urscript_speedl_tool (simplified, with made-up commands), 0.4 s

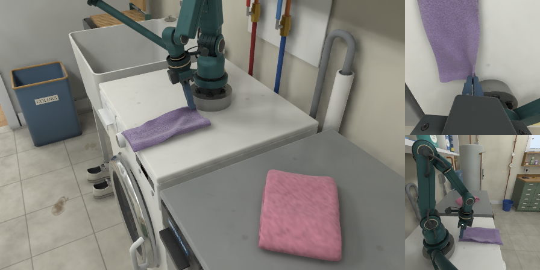R -38 551 929, 19 98 8, -38 0 93, 3. Camera 595, 0 59 81, 100 0 0

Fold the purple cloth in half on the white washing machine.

speedl(in_tool([0.004, 0.010, 0.021, -0.01, -0.03, -0.01]), a=5)
rq_move(255)
